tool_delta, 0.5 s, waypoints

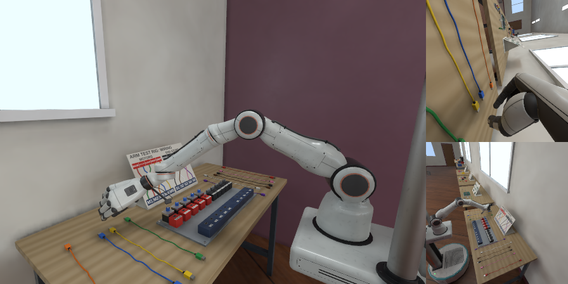R -423 466 767, -66 70 29, -50 -11 -86, 9, tips 21 45 177, 22 87 178, 9 62 106, -14 57 93, -30 55 85. Base. Camera 533, 0 19 98, 100 -2 0

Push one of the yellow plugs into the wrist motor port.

R558495518500501500501t499500500i500500500m500500500r500500500l500500500 B500500500
